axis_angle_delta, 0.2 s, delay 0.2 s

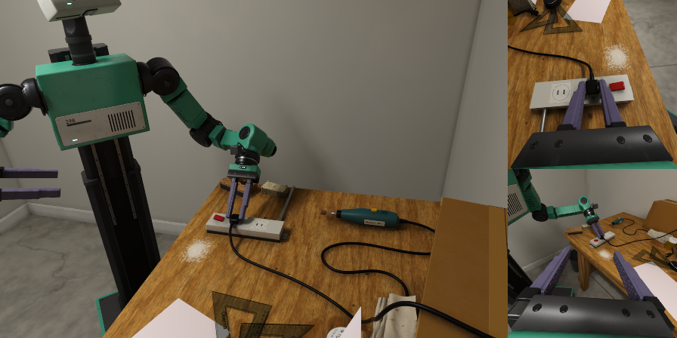R 392 -144 243, -2 95 -31, 100 1 -3, 80. L 446 239 49, 54 -55 -64, -71 -70 0, 25. Camera 1202 -70 602, -80 39 -46, 47 88 -6

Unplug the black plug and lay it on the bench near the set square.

right position: 0.1 0.0 0.0
left position: 0.1 -0.1 0.8; rotation: 0.12 0.93 -0.35 0.1; gripper: 0.0
